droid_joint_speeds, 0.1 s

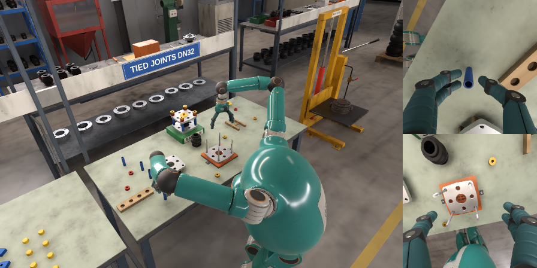R joints 29 124 -3 110 124 -86 155, 367 -412 222, -1 0 -100, -66 -75 0, 121, tips 0 -70 145, 12 68 146, -12 68 147. L joints 122 40 -108 79 -64 67 61, 549 65 57, 0 -1 -100, 100 10 0, 30, tips 0 24 146, 12 -22 146, -12 -23 146. Torso joints 441. Base. Camera -24 918 1111, 30 -76 -57, -94 -34 -5

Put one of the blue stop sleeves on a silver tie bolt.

[0.01, 0.00, -0.01, 0.00, 0.00, 0.00, 0.00, 0.05, 0.000, 0.000, 0.000, 0.000, 0.000, 0.000, 0.000, 0.000, 0.000, 0.00, 0.00, 0.00, 0.00, 0.00, 0.00, 0.00, 0.84, 0.000, 0.000, 0.000, 0.000, 0.000, 0.000, 0.000, 0.000, 0.000, 0.000, 0.000, 0.000, 0.00]
